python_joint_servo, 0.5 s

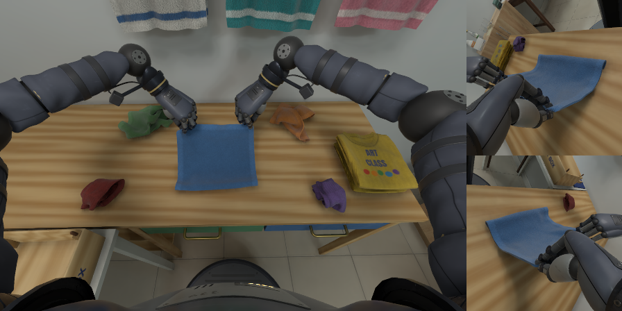R joints 83 26 -84 75 112 -75 -80, 560 -53 919, 17 0 -98, -52 85 -9, 0, tips 15 45 123, 23 50 126, 4 45 123, -13 47 121, -28 49 109. L joints 85 40 -91 80 119 -75 -89, 553 159 907, 17 0 -98, 50 86 9, 0, tips 16 -38 125, 22 -53 126, 4 -52 125, -12 -47 122, -28 -49 109. Torso joints 654. Base. Head 0 54. Camera 123 0 1356, 58 0 -81, 0 -100 0
right.servo_j([1.449, 0.457, -1.466, 1.311, 1.958, -1.317, -1.392])
right.gripper.move(0.000)
right.move_thumb(0.015, 0.045, 0.123)
right.move_index(0.023, 0.050, 0.126)
right.move_middle(0.004, 0.045, 0.123)
right.move_ring(-0.013, 0.047, 0.121)
right.move_little(-0.028, 0.049, 0.109)
left.servo_j([1.491, 0.706, -1.580, 1.398, 2.069, -1.300, -1.549])
left.gripper.move(0.000)
left.move_thumb(0.016, -0.038, 0.125)
left.move_index(0.022, -0.053, 0.126)
left.move_middle(0.004, -0.052, 0.125)
left.move_ring(-0.012, -0.047, 0.122)
left.move_little(-0.028, -0.049, 0.109)
torso.move(0.654)
base.move(0.000, 0.000, 0.000)
head.move(0.001, 0.949)

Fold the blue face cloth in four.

right.servo_j([1.395, 0.395, -1.466, 1.170, 1.892, -1.270, -1.537])
right.move_thumb(0.019, 0.071, 0.109)
right.move_index(0.018, 0.031, 0.116)
right.move_middle(0.005, 0.041, 0.121)
right.move_ring(-0.012, 0.047, 0.121)
left.servo_j([1.428, 0.647, -1.573, 1.283, 2.000, -1.234, -1.662])
left.move_thumb(0.019, -0.072, 0.109)
left.move_index(0.019, -0.036, 0.118)
left.move_middle(0.005, -0.043, 0.121)
left.move_little(-0.028, -0.050, 0.109)
